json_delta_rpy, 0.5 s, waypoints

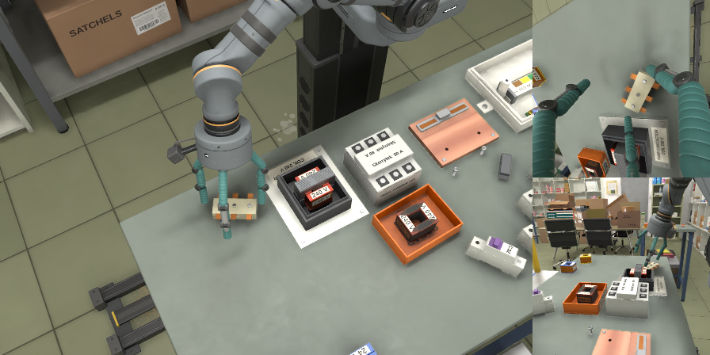R 362 -561 1084, 31 -18 -93, -84 -51 -18, 117. Camera 876 -695 2072, -48 20 -86, 47 88 -5

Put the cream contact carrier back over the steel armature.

{"arm": {"position": {"x": 1.3, "y": 0.8, "z": -28.9}, "rotation": {"roll": 0.0, "pitch": 0.0, "yaw": -0.5}}}
